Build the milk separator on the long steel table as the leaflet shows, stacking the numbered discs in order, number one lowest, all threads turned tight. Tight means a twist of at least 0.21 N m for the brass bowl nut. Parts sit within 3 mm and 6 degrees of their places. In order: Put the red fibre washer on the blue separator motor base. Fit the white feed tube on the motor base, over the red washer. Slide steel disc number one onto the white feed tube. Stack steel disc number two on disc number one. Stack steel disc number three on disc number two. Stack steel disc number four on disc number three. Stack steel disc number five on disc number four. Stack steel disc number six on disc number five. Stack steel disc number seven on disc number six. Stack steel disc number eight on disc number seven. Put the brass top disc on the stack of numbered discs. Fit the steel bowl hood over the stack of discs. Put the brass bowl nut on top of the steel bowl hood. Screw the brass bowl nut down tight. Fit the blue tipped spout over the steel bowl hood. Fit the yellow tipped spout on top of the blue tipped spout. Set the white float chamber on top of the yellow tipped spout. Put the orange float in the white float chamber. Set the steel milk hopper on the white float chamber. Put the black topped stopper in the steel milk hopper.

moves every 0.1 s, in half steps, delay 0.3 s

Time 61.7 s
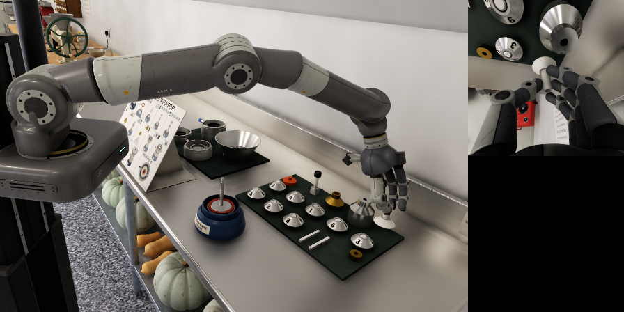C526 R616625444534591477567494574013t500483675i530509676m500519679r470511676e502534430

R397474504500514502500
R395480504500514502500
R397482504500514502500
R397482506500514502500
R395480506500514504500
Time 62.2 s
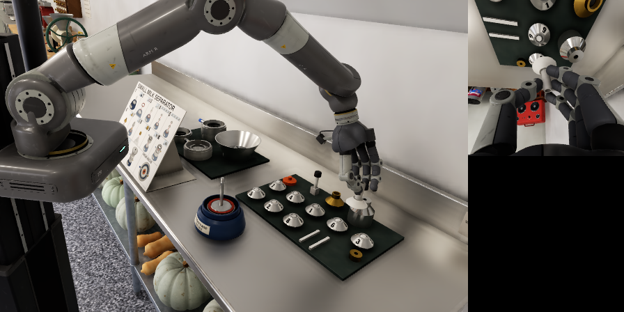C526 R590610445532591474574493567013t500483675i530509676m500519679r470510676e490504426

R397480506500514504500e450446500
R397482506500514502500e450450500
R397482506498514502500e445452504
R397480506498514502500
R397480506500514502500
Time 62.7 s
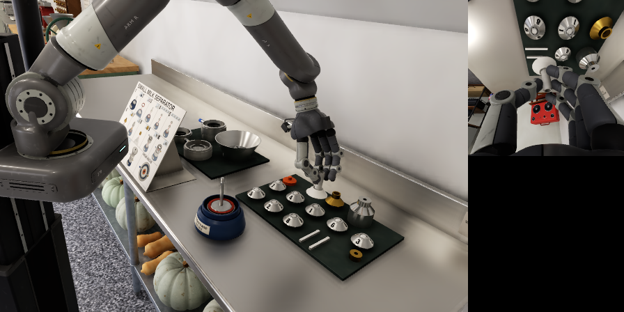C526 R562605447528591470582493557013t500483675i530509676m500519679r470510676e475485427

R397482504500514502500
R397482504500514502500t500506498m500490496
R397480506500514504500
R398480509500514504500
R403482507500514502500
